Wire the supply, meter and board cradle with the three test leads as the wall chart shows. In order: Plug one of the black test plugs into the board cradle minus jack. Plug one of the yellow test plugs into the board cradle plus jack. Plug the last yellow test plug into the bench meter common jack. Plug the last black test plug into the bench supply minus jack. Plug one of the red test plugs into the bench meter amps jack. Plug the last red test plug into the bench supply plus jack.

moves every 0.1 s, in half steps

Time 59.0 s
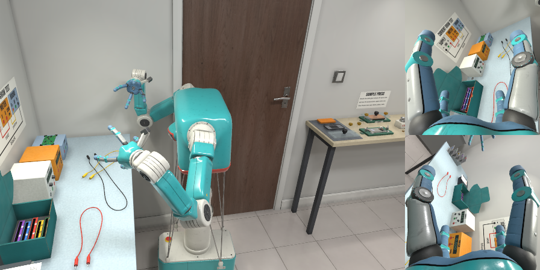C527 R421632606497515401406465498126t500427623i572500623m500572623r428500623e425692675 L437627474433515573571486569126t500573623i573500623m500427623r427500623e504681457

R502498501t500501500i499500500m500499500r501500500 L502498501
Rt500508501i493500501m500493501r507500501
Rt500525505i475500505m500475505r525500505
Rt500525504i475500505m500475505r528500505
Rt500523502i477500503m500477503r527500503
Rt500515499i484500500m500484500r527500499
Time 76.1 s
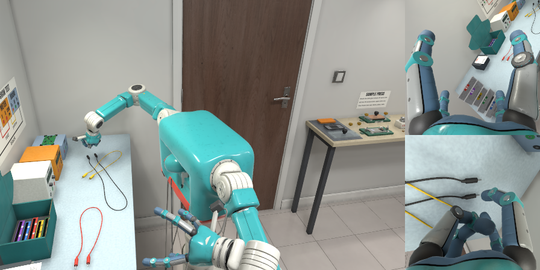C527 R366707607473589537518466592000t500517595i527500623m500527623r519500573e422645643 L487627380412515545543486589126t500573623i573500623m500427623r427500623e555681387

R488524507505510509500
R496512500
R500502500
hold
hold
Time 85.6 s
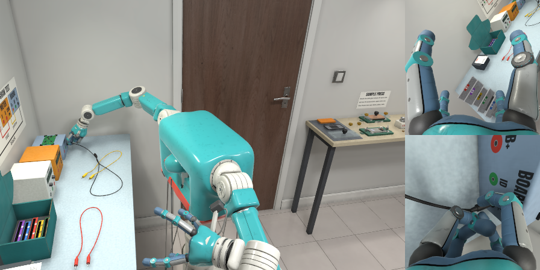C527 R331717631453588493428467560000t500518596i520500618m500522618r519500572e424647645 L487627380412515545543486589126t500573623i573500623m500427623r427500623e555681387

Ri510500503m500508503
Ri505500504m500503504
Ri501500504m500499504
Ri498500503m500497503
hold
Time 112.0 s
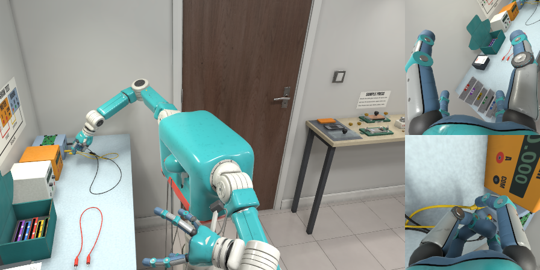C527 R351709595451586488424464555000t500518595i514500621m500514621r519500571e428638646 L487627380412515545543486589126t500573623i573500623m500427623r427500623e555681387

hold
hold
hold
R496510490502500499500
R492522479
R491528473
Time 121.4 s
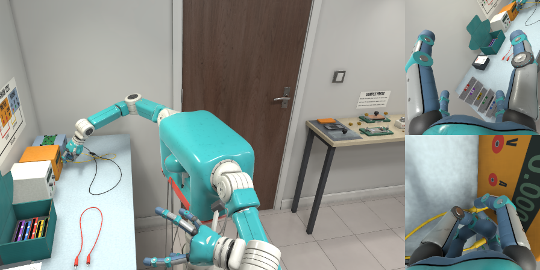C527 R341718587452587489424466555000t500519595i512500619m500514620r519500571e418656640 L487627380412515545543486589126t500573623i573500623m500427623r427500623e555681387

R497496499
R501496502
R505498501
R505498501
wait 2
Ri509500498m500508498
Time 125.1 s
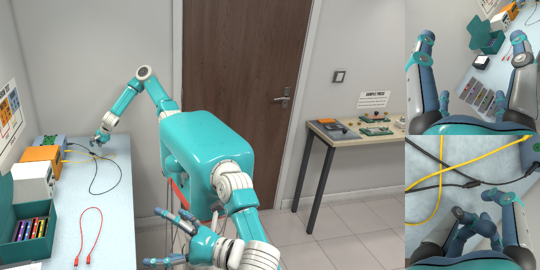C527 R370715621454586521471463588000t500519595i526500623m500527623r519500571e435618644 L487627380412515545543486589126t500573623i573500623m500427623r427500623e555681387

R513536483509494495500
R511534487507494496500
R506532491
R501528497
R494522501
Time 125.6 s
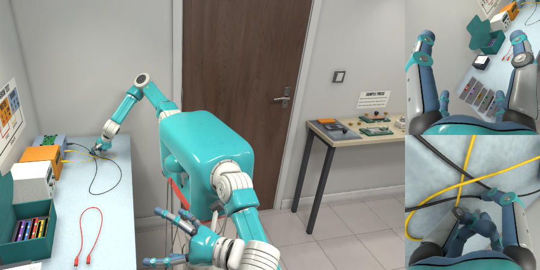C527 R371724619456587523468461586000t500519594i526500623m500527623r519500571e432630647 L487627380412515545543486589126t500573623i573500623m500427623r427500623e555681387

R488516503
R482508502
R478502502
R482502502
R488506500
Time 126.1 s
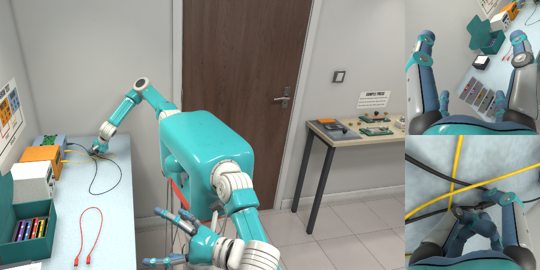C527 R366726619456587523468461586000t500519595i526500623m500527623r519500571e431636648 L487627380412515545543486589126t500573623i573500623m500427623r427500623e555681387

R494506501
R498504501i503500501
Ri505500502
Ri508500503
Ri510500504
R499498503494502501500i510500504
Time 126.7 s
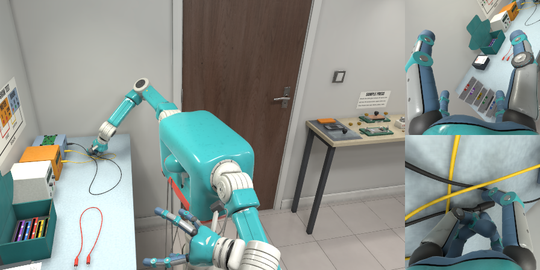C527 R366726619455586523468460586000t500519594i527500623m500527623r519500571e431637648 L487627380412515545543486589126t500573623i573500623m500427623r427500623e555681387

R498492501488502503500i509500504
R500490500492502502500i501500501
Ri495500498
Ri493500497
Ri494500497
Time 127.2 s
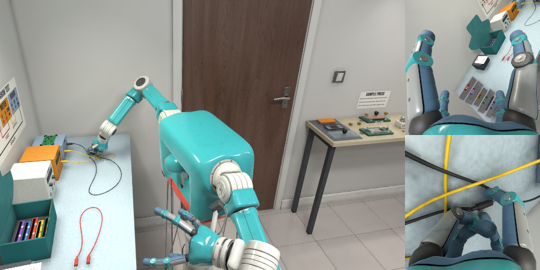C527 R365725619454587519470465588000t500519595i529500624m500527623r519500570e431634648 L487627380412515545543486589126t500573623i573500623m500427623r427500623e555681387

hold
hold
hold
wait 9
Ri489500501m500489501
Ri481500494m500481494
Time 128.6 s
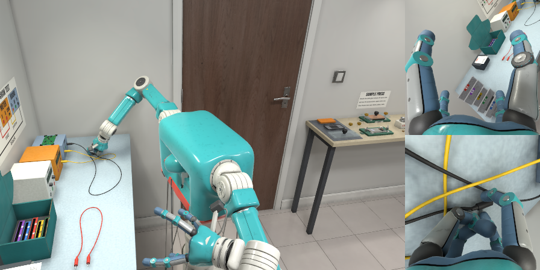C527 R365725619454587519470465588000t500519594i523500624m500523624r519500571e431634648 L487627380412515545543486589126t500573623i573500623m500427623r427500623e555681387

Ri477500489m500477489
Ri478500487m500478487
Ri479500486m500479486
Ri479500486m500479486
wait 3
R518488503
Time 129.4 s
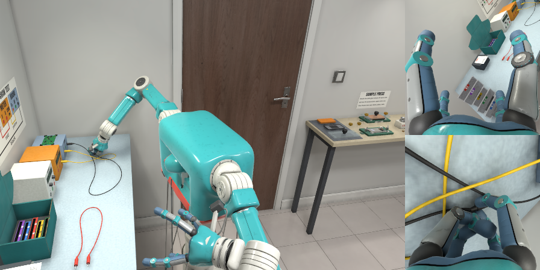C527 R365725619454587519470465588000t500519594i514500620m500514620r519500571e431634648 L487627380412515545543486589126t500573623i573500623m500427623r427500623e555681387

R534474505500498500500
R539452502497494499500
R533434492495488496500
R519432462495484491500
R506442429494482487500
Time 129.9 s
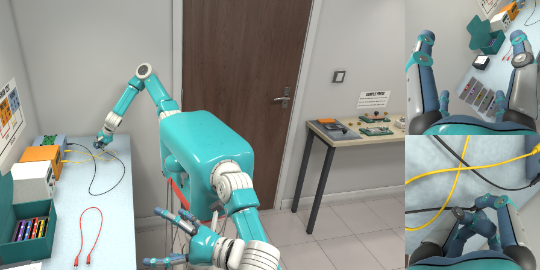C527 R373714618455588514464467587000t500519594i514500620m500514620r519500571e436614642 L487627380412515545543486589126t500573623i573500623m500427623r427500623e555681387

R496462409494480487500
R494482398495482489500
R492492395495482491500
R492496395496482493500e445638510
R493498396495482496500
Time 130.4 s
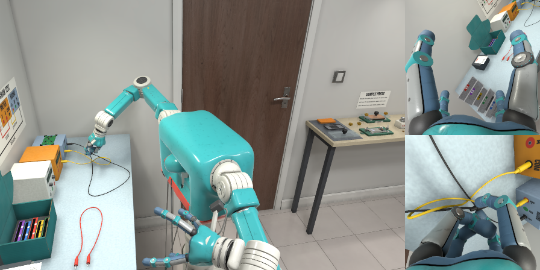C527 R372708588463593501444476580000t500519594i514500620m500514620r519500571e428637646 L487627380412515545543486589126t500573623i573500623m500427623r427500623e555680387

R493496392494482501500
R493498396493482504500
R492498395494482509500
R494498394491482512500
R494498398489482513500
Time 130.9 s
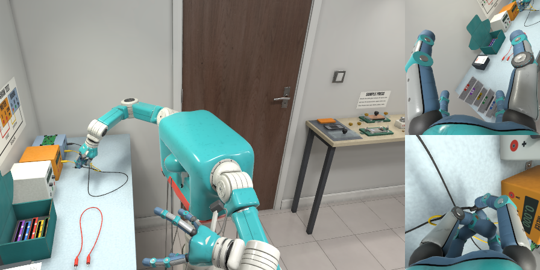C527 R369708558459590489432478570000t500519594i514500620m500514620r519500571e412661633 L486627380412515545543486589126t500573623i573500623m500427623r427500623e556680387

R495498400489482513500
R494500405489484513500
R496502416492486510500
R496504432494488506500
R494508456496492505500
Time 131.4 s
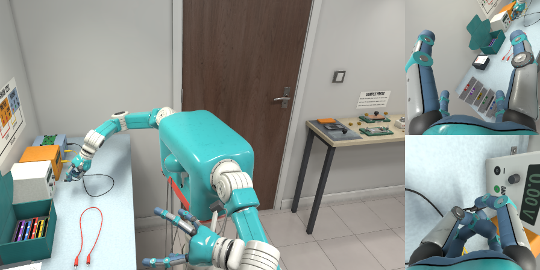C527 R367709534453585475425476561000t500519594i514500620m500515620r519500571e404673617 L486627380412515545543486589126t500573623i573500623m500427623r427500623e556680387

R494512478
R496508493
hold
hold
hold
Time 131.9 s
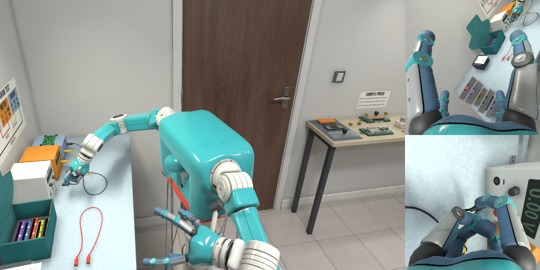C527 R366711531452584474424476561000t500519594i514500620m500515620r519500571e404675615 L487627380412515545543486589126t500573623i573500623m500427623r427500623e555680387

R495508489500502500500
R488520477500504500500
R487528471
R488528470500502500500
R486518478
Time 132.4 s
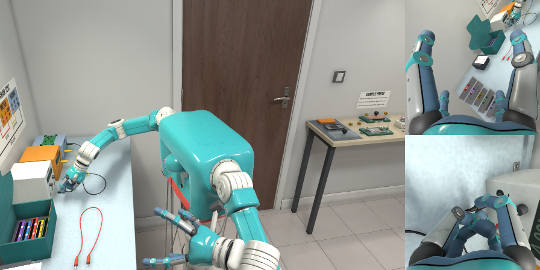C527 R363717524452584475426476562000t500519594i514500620m500515620r519500571e402679608 L487627380412515545543486589126t500573623i573500623m500427623r427500623e555680387

R485506488
R490500495
hold
hold
hold
R496498500499502503500
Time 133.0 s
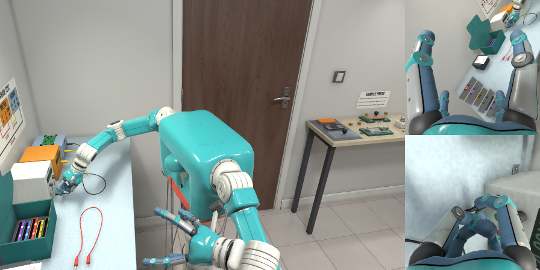C527 R361718523451584475426476562000t500519594i514500620m500515620r519500571e402680606 L487627380412515545543486589126t500573623i573500623m500427623r427500623e555680387

R492498498499502505500
R491498496
R492498498e495494499
R495496499
hold
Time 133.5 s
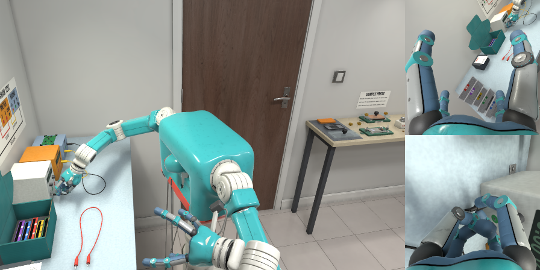C527 R359718523450583475427475563000t500519594i514500620m500515620r519500571e401679606 L487627380412515545543486589126t500573623i573500623m500427623r427500623e555681387

hold
hold
R492496498
R487496498
R485494498
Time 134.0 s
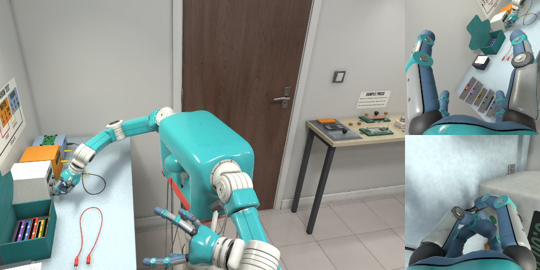C527 R357718523450583475427475563000t500519594i513500620m500515620r519500571e401679605 L487627380412515545543486589126t500573623i573500623m500427623r427500623e555681387

R485494498
R480492498
R480492498499502503500
R485494498
R487492501
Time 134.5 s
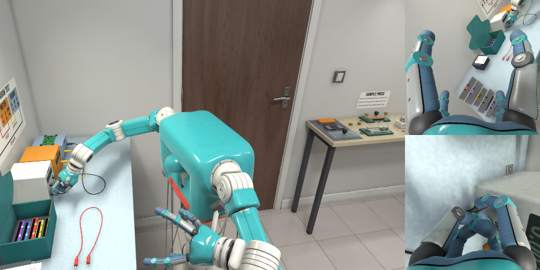C527 R356718522450583475427475563000t500519594i513500619m500514620r519500571e401679604 L487627380412515545543486589126t500573623i573500623m500427623r427500623e555681387

hold
hold
R497496502
R505498501
R507498503
hold
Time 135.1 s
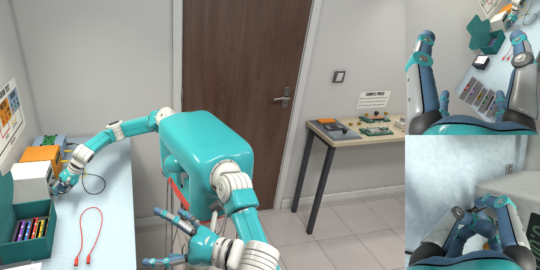C527 R356718522449582475427474564000t500519595i513500620m500514620r519500570e401679605 L486627380412515545543486589126t500573623i573500623m500427623r427500623e555681387

R505496501
hold
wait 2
Ri501500497m500500497
Ri511500498m500511498
hold
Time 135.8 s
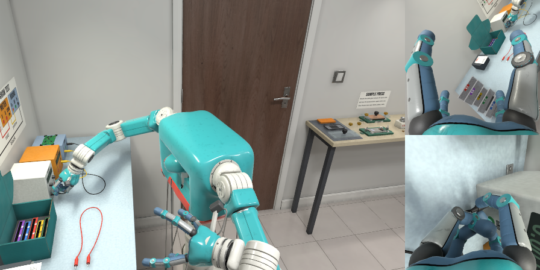C527 R356718522449582475427474564000t500519594i515500618m500516618r519500571e401679605 L486627380412515545543486589126t500573623i573500623m500427623r427500623e555681387

Ri511500497m500511497
Ri511500502m500511501
Ri506500504m500505504
Ri501500505m500500505
Ri499500504m500498504
